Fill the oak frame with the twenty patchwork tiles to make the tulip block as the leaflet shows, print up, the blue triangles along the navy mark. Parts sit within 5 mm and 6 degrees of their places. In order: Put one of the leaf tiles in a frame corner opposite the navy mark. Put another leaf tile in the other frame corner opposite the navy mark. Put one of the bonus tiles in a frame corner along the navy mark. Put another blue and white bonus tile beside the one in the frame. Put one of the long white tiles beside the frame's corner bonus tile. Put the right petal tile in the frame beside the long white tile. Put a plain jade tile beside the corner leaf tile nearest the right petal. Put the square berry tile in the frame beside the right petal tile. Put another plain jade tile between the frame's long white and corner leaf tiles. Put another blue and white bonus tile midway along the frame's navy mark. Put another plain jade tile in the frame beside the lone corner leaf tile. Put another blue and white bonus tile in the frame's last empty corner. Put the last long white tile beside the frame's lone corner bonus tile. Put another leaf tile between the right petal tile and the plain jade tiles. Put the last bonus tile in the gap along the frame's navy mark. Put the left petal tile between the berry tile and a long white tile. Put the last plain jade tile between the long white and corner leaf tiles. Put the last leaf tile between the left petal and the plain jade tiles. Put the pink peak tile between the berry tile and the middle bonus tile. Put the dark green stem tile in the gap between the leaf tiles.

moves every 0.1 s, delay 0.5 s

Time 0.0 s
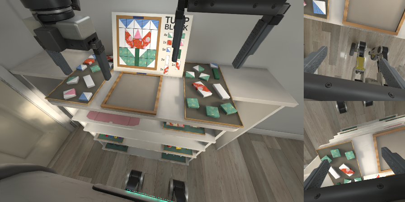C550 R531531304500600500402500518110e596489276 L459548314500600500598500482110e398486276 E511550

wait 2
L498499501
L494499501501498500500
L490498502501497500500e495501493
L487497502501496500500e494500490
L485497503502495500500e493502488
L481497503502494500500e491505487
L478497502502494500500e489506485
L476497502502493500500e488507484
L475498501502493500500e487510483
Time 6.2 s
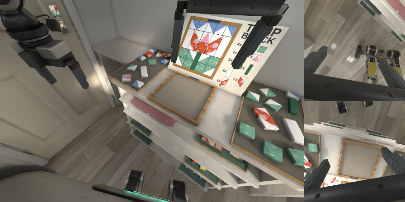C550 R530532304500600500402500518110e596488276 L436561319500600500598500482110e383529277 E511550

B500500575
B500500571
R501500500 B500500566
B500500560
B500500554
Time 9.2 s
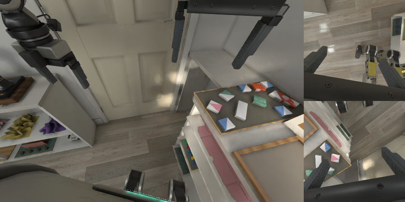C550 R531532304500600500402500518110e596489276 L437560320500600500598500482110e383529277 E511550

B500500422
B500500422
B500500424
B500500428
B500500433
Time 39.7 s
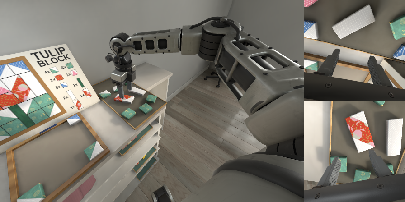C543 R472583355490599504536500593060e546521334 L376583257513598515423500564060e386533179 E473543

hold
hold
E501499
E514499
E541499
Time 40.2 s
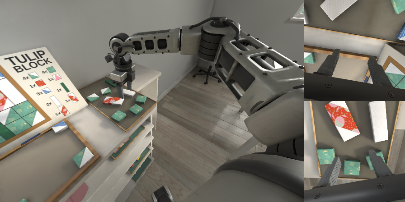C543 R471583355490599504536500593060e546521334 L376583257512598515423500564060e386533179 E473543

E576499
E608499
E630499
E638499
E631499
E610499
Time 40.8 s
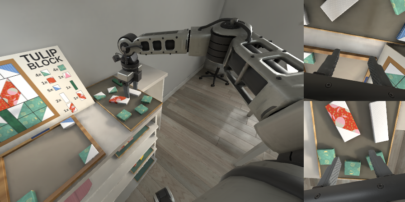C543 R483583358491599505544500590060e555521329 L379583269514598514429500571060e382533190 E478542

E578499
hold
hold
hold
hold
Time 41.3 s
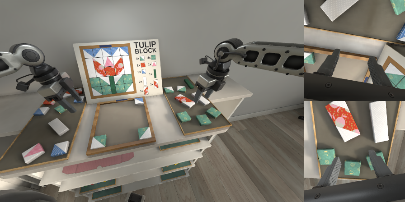C543 R567583343496599509591500542060e605521276 L430583340519598502489500599060e383533277 E517542

hold
hold
hold
R505503506501500500489 L493503509500500498496
R512507513502500500500 L487507520500500496500
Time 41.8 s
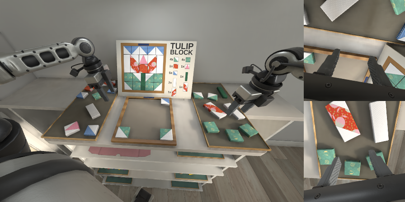C543 R588583328498599510597500523060e612521255 L454583353519598498510500600060e394533301 E529542

R518511521503500501500 L483511535499500494500
R523512526504500501500 L482512546499500493500
R525509528504500501500 L486508552499500492500
R525506527504500501500 L491504552500500492500
R520509522504501500500 L497507543500500494500
R513514515 L500513529500500496500
R507511507 L501510515
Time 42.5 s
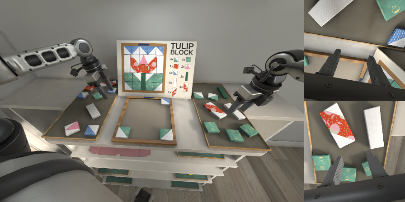C542 R593586334497599513597500523049e611524257 L449586362525597497510500599056e396534303 E529542

R502504503501500500500 L500504505
R500500500
hold
hold
L500506500
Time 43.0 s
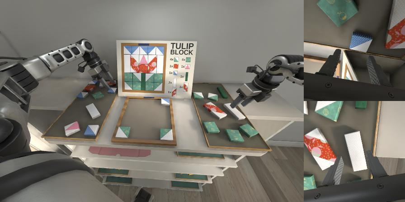C543 R604592346496598518598500522049e604530264 L444591385537593496510501599056e409540316 E529542

L499512501500499500500
L499514501
L500512500500499500500
L501509500
L500506500
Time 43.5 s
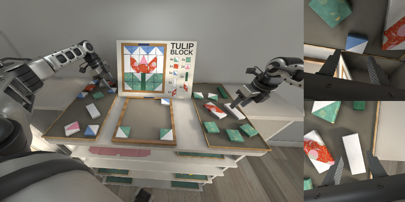C543 R604593347496598519598500522049e604531264 L444592386537593496510500599056e410541317 E529542

hold
hold
hold
L500500500500500500475
hold
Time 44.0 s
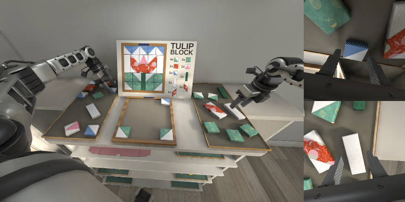C543 R604593347496598519598500522049e604531264 L444598386537593497509500600056e410543317 E529542

hold
hold
hold
hold
L500495500
L500485500
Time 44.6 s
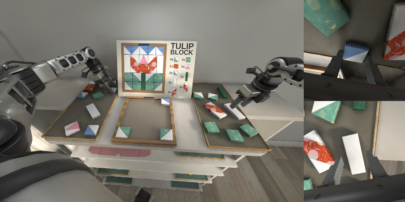C543 R604593347496598519598500522049e604531264 L444599386537593497509500600043e410543317 E529542

L499480494500503500500
L496483483500509500500
L497487468500516500500
L504488455500522500500
L518491452499527500500
L535496458499530500500
L548500468499531500500e512504512
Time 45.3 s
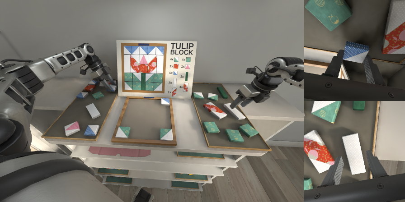C543 R604593347496598519598500522049e604531264 L444594385537593496510500599043e409541317 E529542

L555500478499531499500e525506524
L557500487499530499500e536510530
L558500492500530500500e545513532
L558501496500530500500e552511531
L558500500500530500500e559507529
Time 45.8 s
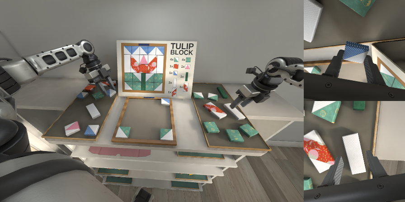C542 R604593347496598519598500522049e604531264 L451588364532593482550500587043e401538310 E529542

L556502502500530500500e562502524
L554506503501529500500
L546510504501524500500
L534512503501517500500
L519510502501510499500
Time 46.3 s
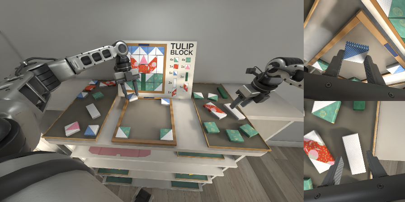C543 R604593347496598519598500522049e604531264 L481589358517593467589500545043e421543325 E529542

L508505501500504499500
L501502501500501500500
L500500500
hold
R500503500 L500500500
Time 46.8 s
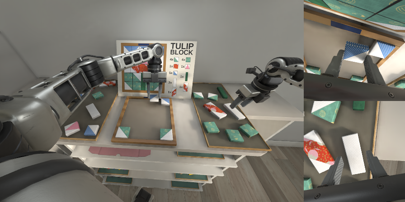C543 R604593347496598519598500522049e604531264 L507592359499593463600501499043e452545334 E529542

R499508501 L500502501
R499512501 L500505501
R499513500 L500508500
R500511500 L500508500
R500508500 L502506501
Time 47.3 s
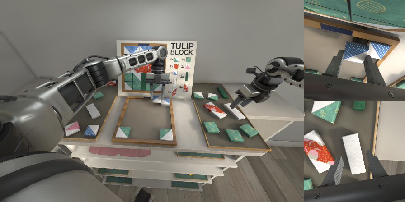C543 R604593347496598519598500522049e604531264 L509594360498593463600500495043e455545334 E529542

L502503502
R500501500 L501501501
hold
hold
R500500500500499500474 L500500500500500500521
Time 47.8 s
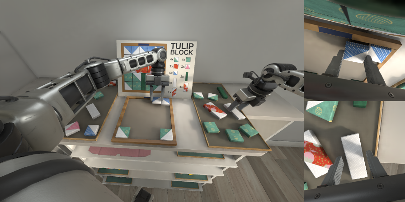C543 R604598347496598519598500522049e603534265 L509596360498593463600500495043e455546334 E529542

hold
R500500500500500500500
hold
hold
hold
R500495500 L500496500
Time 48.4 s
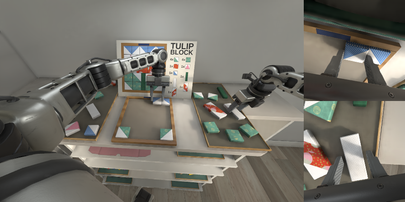C543 R604599347496598519597500522048e603535265 L510597360498593463600500495060e456546334 E529542

R500486500 L500490500
R495480500 L494486500501499500500
R486483500500501500500 L482486501503499500500
R474487499500503500500 L468487502505498499500
R463489499500504500500 L455488503507496499500
R455491499500504500500 L445492504508495500500
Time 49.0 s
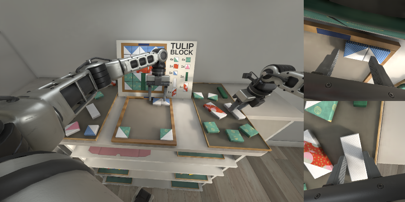C543 R604598347496598519597500522036e603534265 L510596360498593463600500495064e456546333 E529542

R451495499500504500500 L440496505509495500500e443490484
R450498499500504501500 L439498508509495500500
R450499499500505501500 L439499510510495501500
R449500499500505500500e482491512 L439501514510495501500
R449500499500504500500 L440501518510495501500
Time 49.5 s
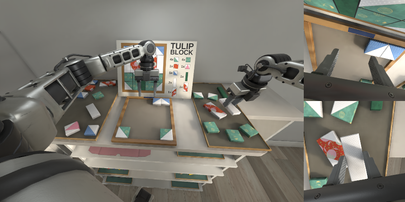C543 R591590346497598520598500518036e604529264 L494589361500596472600500500064e441544332 E529542

R450500499500504500500 L441500522509495501500
R450501498499505500500 L444500528510495501500
R450500498500505500500 L449501536510495502500
R450500499500504501500 L456501544510495502500
R452503500500504501500 L467503551510495502500
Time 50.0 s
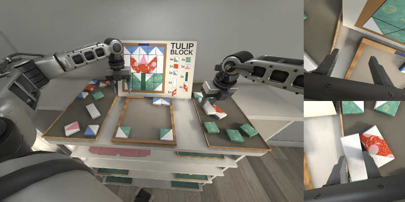C543 R564589345498598520600500509036e597525269 L461589366501600490600500510064e413539320 E529542

R453508499500504500500 L479506555510496502500
R460510499500504500500 L491508550508496502500
R471511499 L499508538506497502500
R483509500 L503506523504498502500
R493504500501501500500 L503503510
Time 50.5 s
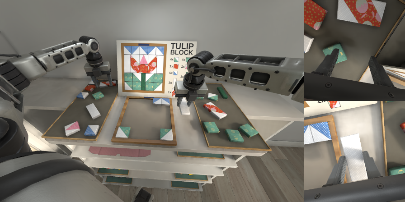C543 R537589344500598520600500501036e583523277 L433589385499600508598500519064e405538313 E529542

L502501503501500500500
R500499500500500500500
R500500500
hold
R500501500 L500501500500500500540
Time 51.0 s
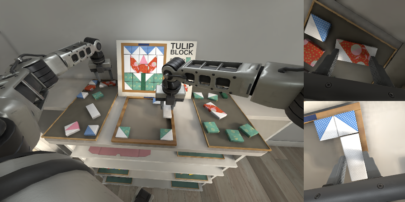C543 R521594343501598520600500496036e569526281 L429593404495598518597500524064e418540323 E529542

R500502500 L501504500500500500540
R500505500 L501506500500500500540
R500509500 L501506500500500500511
R500511501 L500505500
R501510501 L500504500
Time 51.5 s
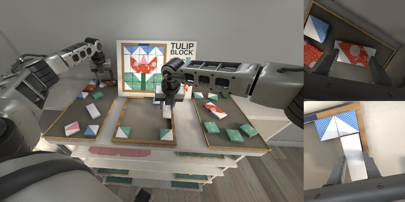C543 R520594343501598520600500496036e569526281 L429593405495598519597500524064e418541323 E529542

R502506501 L500505500
L500508500
L500509500e500499500
L500507500
L500503501
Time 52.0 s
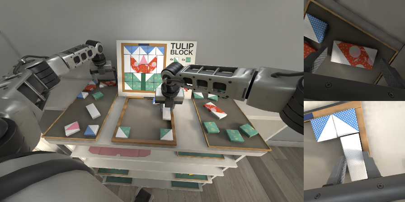C543 R521598344501598520600500496036e568528281 L429595405495598519597500524110e418541323 E529542

L500502500
hold
hold
R500500500500500500521 L500500500501500500476
hold
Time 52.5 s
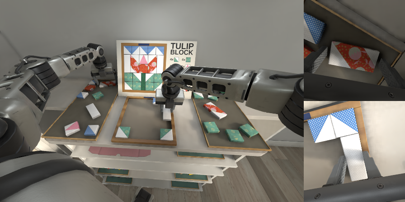C543 R521599344501598520600500496036e568529281 L430599405495598519597500524110e419542324 E529542

hold
hold
hold
hold
R500499500 L500498500
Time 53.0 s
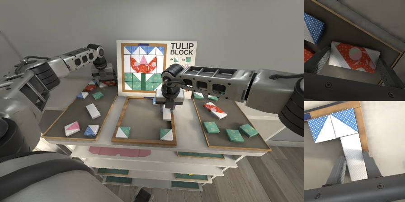C543 R521599344501598520600500496052e568529281 L430599405495598520597500524098e418542323 E529542

R500494500 L500490500
R501487500 L499482498500501500500
R504484498499495500500 L497482489499505500500
R509485495499490500500 L495486478499511500500
R515486492498484500500 L495489463500518500500
R519487490497479500500 L500490451500523499500
R521490488497476499500 L512493446499526499500
R523495488497474499500 L524496446499528500500
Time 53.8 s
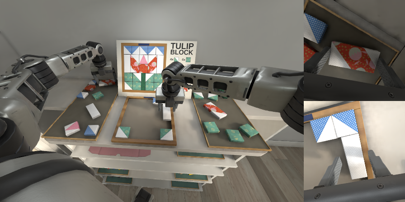C543 R521596344501598520600500496057e569527281 L429595404495598520597500524098e417541323 E529542

R524498488497474499500 L535499450499529500500
R524500487497474499500 L543500456499529500500
R524500487497474498500 L550501462499529500500
R524501488497474498500 L554500467499529499500
R524500488498474498500 L556500470499529499500
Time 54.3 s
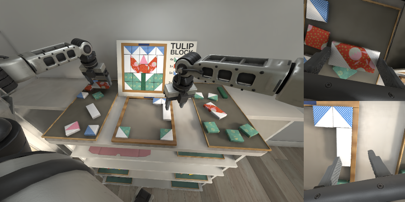C543 R529589340496599515596500528057e579524278 L430589384502598521599500489098e399536307 E529542

R524500487498474498500 L556501473499529500500
R525500487498474497500 L558501477500529500500e523508527
R525501488498474497500 L558500479500529500500e529510529
R525501488499475497500 L559500481500529500500e533511530
R525503488499475497500 L558504482499528500500
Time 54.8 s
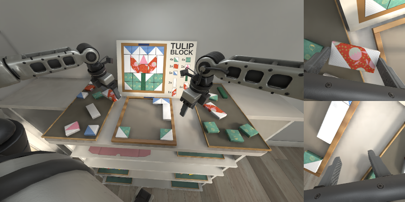C543 R543588333493599507572500570057e591525273 L454589362512598516580501440098e396534303 E529542

R524506489499475497500 L556506485500527499500
R522508490499477497500 L552508486500525499500
R517508492499482498500 L541509489500519500500
R512508494500488498500 L528509493500513500500
R506506497500494499500 L514506497500507499500
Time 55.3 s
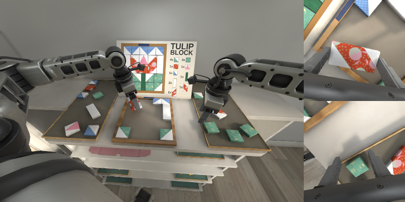C543 R556589326496600502531500595057e600525267 L485589349518598508537500407098e409540317 E529542

hold
hold
hold
R500506500500501500504 L500501500
R500512500 L500503501
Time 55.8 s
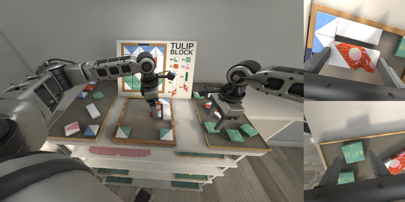C543 R566592322500600500494500600057e606527262 L509593343519598499497500400098e429545328 E529542

R499513500500501500500 L500506501
R499510500 L500508500
R500508500 L501507501
R501506500 L502504502
L501502502
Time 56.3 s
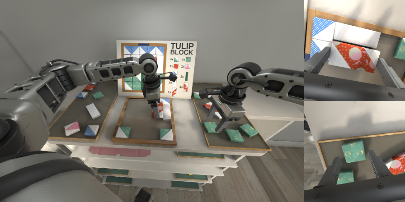C543 R567594322500600500493500600061e606527262 L511594343520598499495500400098e429546328 E529542

hold
L500500500
hold
R500500500500500500475 L500500500500500500510
hold
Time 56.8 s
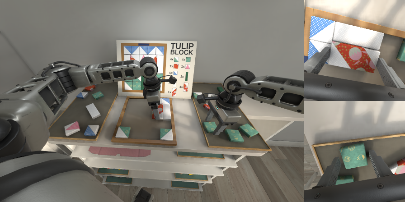C543 R567599322500600500494500600061e606530263 L511597344520598499495500400098e430547328 E529542

hold
hold
hold
hold
R499498500 L500499500
R499490500 L500493500
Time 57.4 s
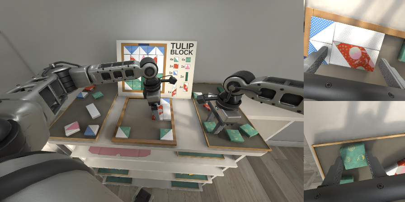C543 R567599322500600500494500600048e606530262 L511598344520598499495500400108e430547328 E529542

R499482500500501500500e500487499 L499487501
R495482499500505500500 L489485504501496500500
R487487498500510500500 L477487508500491500500
R478490497500516500500 L463489514500486500500
R473490497500521500500 L453490519500482500500
R469492496500523500500 L446493521500480500500
R467495496500525500500 L444496522499479500500
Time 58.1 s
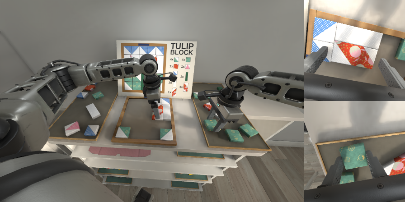C543 R566595322500600500496500600048e606528262 L510594344520598499496500400108e430546328 E529542

R467498495500526500500 L443498524500478500500
R467499496500526500500 L443499525500478501500
R467500496500526501500 L443500526500478501500
R468500496500526501500 L444500526500478500500
R468500496500525500500 L444500527500479500500
